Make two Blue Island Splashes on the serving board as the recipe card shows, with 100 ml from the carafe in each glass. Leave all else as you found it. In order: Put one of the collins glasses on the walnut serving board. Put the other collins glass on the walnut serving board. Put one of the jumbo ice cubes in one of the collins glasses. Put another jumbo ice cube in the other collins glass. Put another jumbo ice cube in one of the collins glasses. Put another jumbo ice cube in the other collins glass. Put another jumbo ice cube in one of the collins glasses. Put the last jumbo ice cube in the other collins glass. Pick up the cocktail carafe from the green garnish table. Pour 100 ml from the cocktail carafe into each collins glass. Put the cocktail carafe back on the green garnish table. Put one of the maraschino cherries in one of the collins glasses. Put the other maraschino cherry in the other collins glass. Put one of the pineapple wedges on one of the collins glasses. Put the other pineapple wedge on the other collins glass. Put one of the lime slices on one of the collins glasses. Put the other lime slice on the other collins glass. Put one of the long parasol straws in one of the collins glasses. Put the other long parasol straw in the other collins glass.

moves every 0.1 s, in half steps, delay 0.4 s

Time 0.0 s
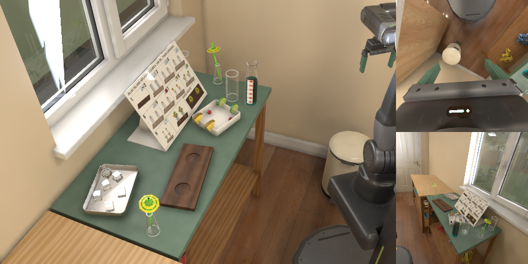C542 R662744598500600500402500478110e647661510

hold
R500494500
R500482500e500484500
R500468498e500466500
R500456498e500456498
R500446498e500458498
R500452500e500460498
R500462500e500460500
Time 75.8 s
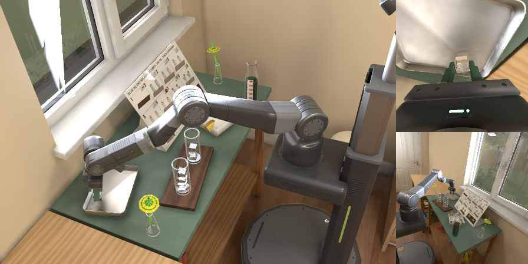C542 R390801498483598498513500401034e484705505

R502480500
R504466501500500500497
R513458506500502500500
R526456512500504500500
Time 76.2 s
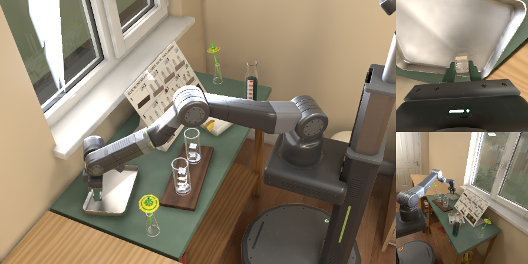C542 R390801498483598498513500401030e484705505

R546452525500506500500
R568454536500508500500
R583454542500510500500
R589454543500510500500
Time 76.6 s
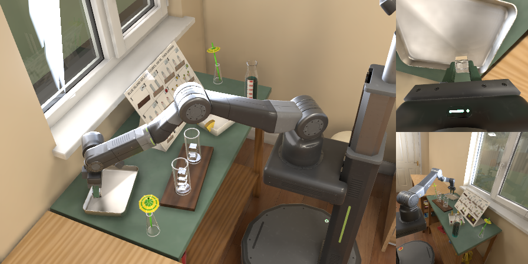C542 R391795499483599498512500401030e486701506

R590454545500510498500
R590454545500510498500
R590454545500510500500
R592456547500510500500
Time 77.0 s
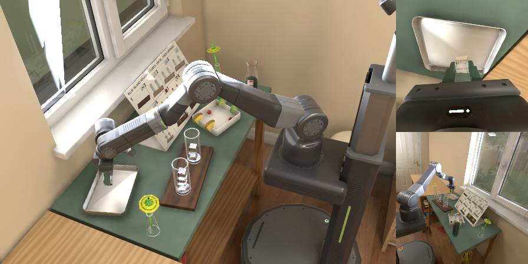C542 R404786506482598499506500400030e495683509

R592456547500510498500
R590456545502510498500
R590456545502512498500
R592456545500512500500
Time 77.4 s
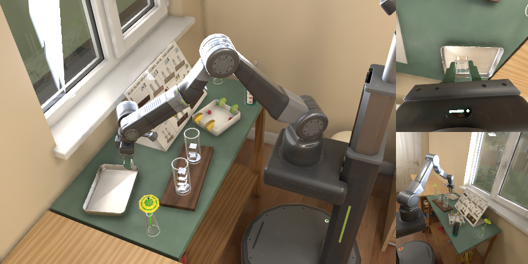C542 R423776515482598500499499400030e510665515

R592458545500510500500
R594462546500510500500
R596472546500510500500
R594482544500510498500
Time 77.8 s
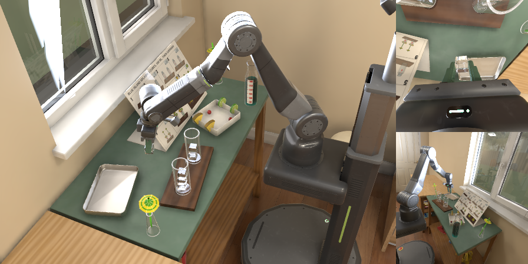C542 R443767525483599501491500400030e526652521

R585494542502510498500
R572502534502508500500
R548512523500506500500
R526518512
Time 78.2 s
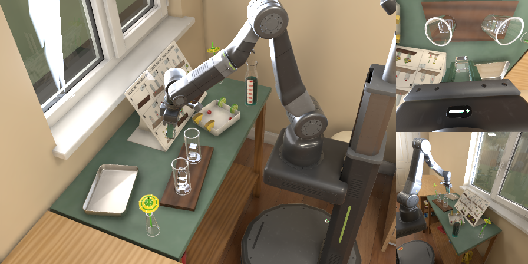C542 R463759535482598502483499401030e545642526

R511520504
R504522501
R500526500
R500526500500500500513
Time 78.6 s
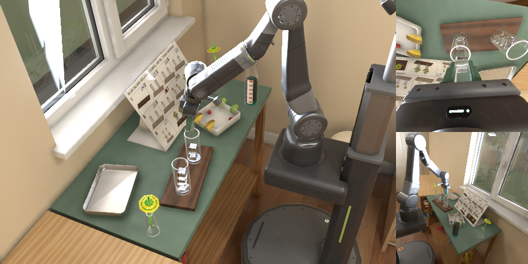C542 R479759542482598504477499403030e556639529

R500518500
R502508502
hold
hold
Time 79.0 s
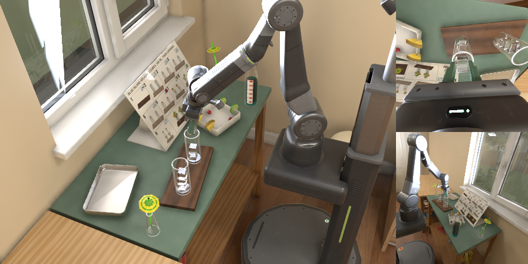C542 R480765543483598504477500403030e552640529

hold
hold
hold
R502484502
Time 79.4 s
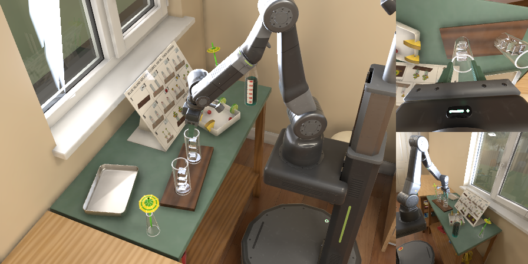C542 R480767543483598504477500403043e550640529

R505472505502500498500
R517472516504496489500
R527480530505490481503
R537488545506486475500
R544492552510484470508
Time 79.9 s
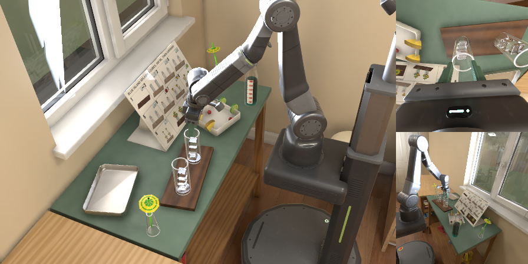C542 R480765543483598504477500403043e551640529

R547496554511484468500
R545502554511484468506
R543508554511484468500
R540512553511484468506
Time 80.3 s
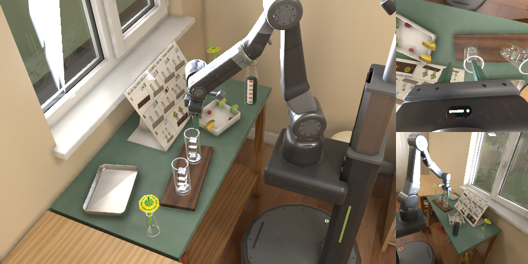C542 R485761549495600507483506402046e553640530

R538514553511484466500
R538514551511482466506
R536514551511482468500
R536514551509484468506
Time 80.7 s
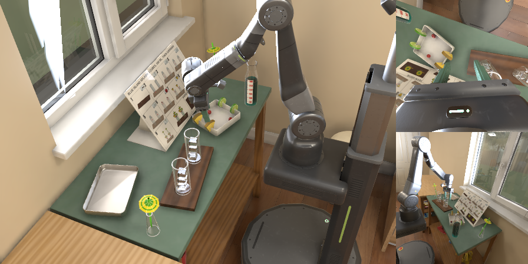C542 R495762561517597515499516401057e548641533

R536512551509484468500
R536510551511484468506
R536510549511482468500
R534510551511482468506
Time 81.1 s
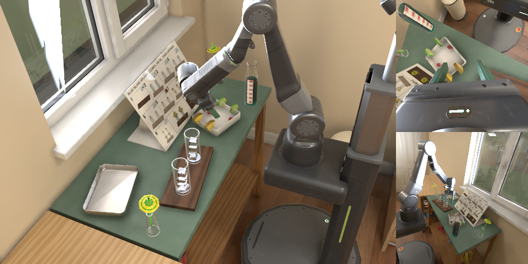C542 R504765574541587528518522404075e538645535

R534508551509484468500
R534508551509484468503
R534508551511482468500
R532508552511482468500
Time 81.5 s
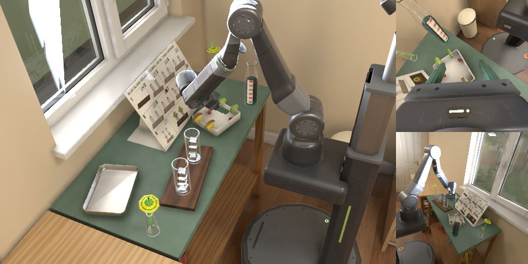C542 R511768585556573540536522409087e528650539

R532508552509484468500
R530508550509484466500
R530508548509482466500
R530508548509482468500
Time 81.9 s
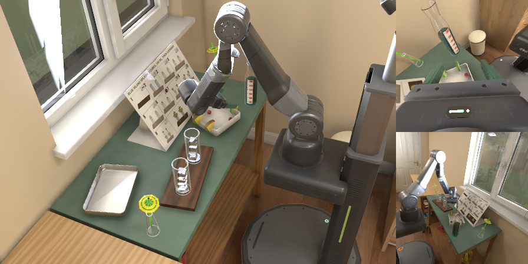C542 R519770597566554552552518417090e519657545

R532508552510484472500
R534508553508486474500
R533508544506492483500
R527506530503496491500
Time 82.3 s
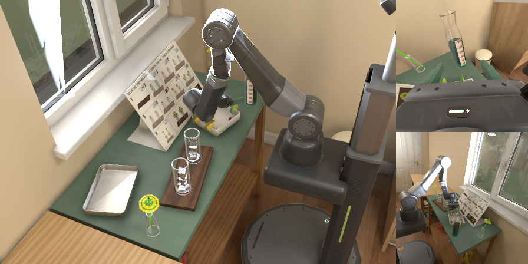C542 R525772608570533564566508425090e510666552

R515502516
R507500505
hold
hold
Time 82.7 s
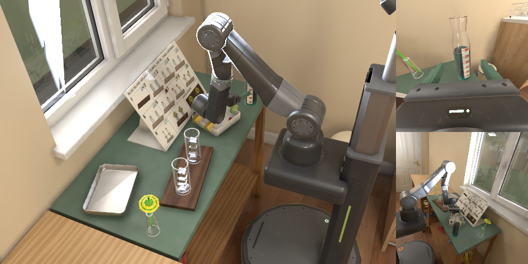C542 R532774619568518571572500430090e506675563

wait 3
R502498498
hold
hold
R502500498
hold
R504500501500500500494
R514502512
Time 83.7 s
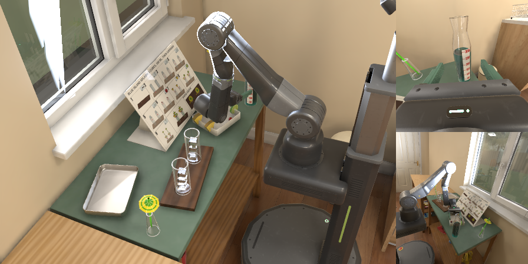C542 R533774620568518571572500431090e506675566

R526504524
R538506539
R545510546
R545510546
R543510542
R537508533
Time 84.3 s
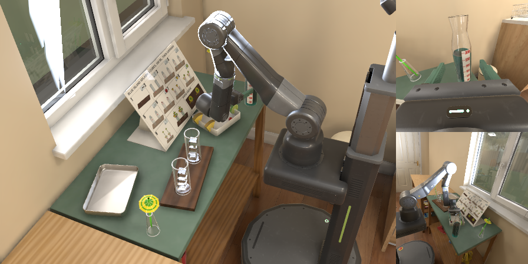C542 R535775623568518571572499431084e507676569

R528506526
R514502514
R505500503502500500460
R502498498502500500460
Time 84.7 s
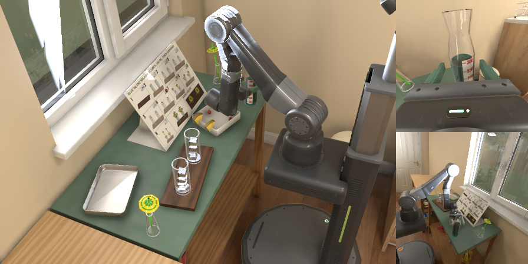C542 R544777632568518571572500431084e514677582

R502498500500500500460
hold
hold
R502498498500500500460
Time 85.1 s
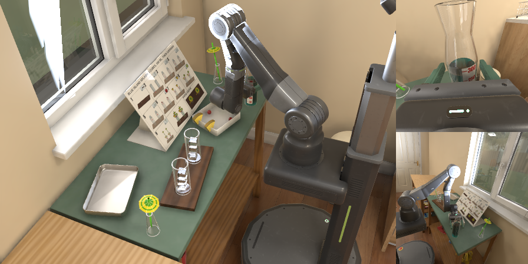C542 R549778637568517571572500431084e516679587

R502498498500500502490
R502498498500500500490
R500498498500500500490
hold
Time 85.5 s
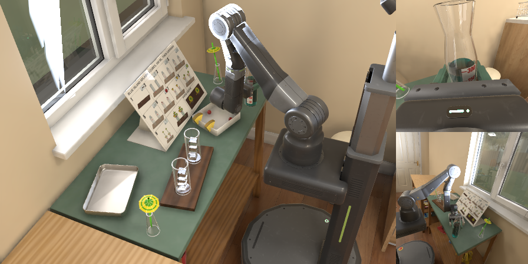C542 R549778637568517571572500431056e517678587

hold
hold
hold
hold
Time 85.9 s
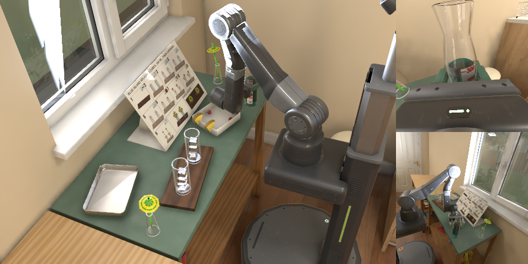C542 R549778637568517571572500431057e517678587

hold
hold
R499486496
R499472494500498500500
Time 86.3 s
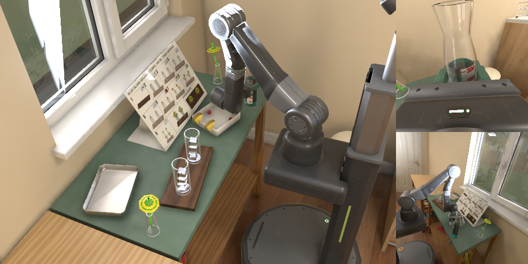C542 R549778637568517571572500431057e517678587

R498466484499496496500
R494468473499492490500
R487470455496486484500
R481472442493482481500
R477474431492480477500
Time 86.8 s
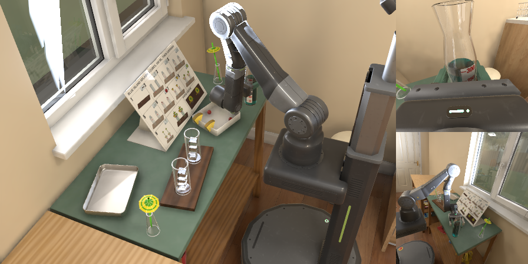C542 R549776636568518571573500431057e518676585

R475476425492478473500
R470480420492476473500
R465482418492476473500
R459488417492476473500
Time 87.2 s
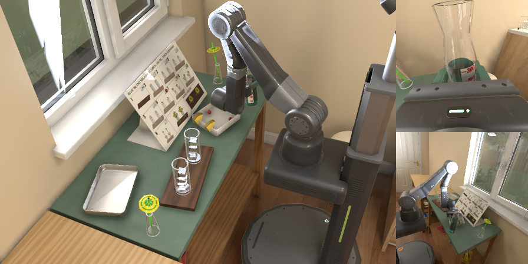C542 R546770628562514577578489439057e516672576

R453494416492476473500
R451498414492478473500
R448502413492478475500
R448506413492478475500
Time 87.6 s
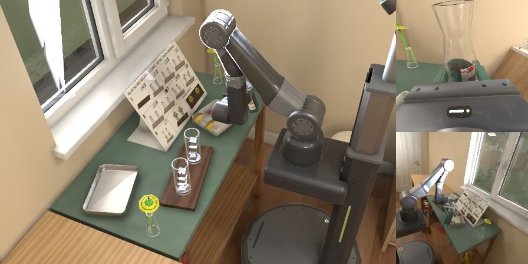C542 R540766613551508586584472453057e507671558

R448506413492478475500
R448506413492478475500
R450508412492478475500
R451508414490478475500
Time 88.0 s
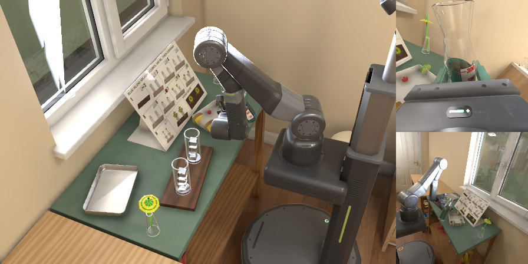C542 R527765592534505594582450473057e501672532

R454510420490480477500
R459508431493482481500
R467506442495484483500
R482502458496488486500
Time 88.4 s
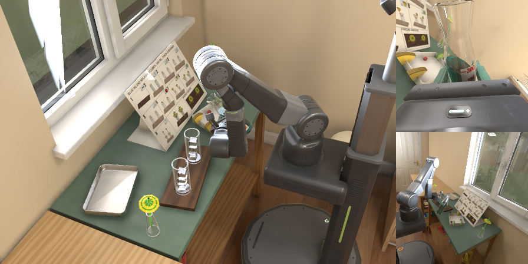C542 R516767573519506598574434490057e503674507

R492498471496492488500
R500494486500496486500
R506492497501500482500
R509494503503500477500
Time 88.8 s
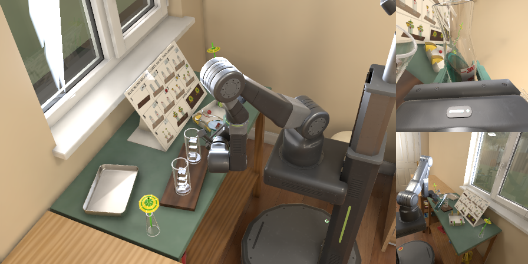C542 R507769557506509599564423503057e509674492

R509492503503500477500
R506492501503500479500
R504490501501500482500
R504492501502500486500
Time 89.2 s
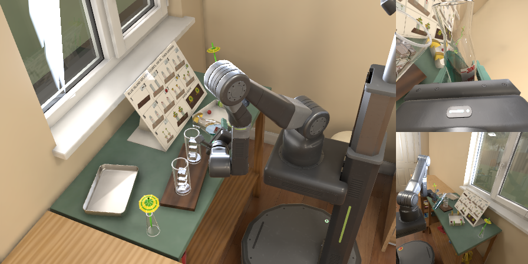C542 R506769553504510599555417506057e512673489

R505492503502500488500
hold
hold
R504498499500500498500
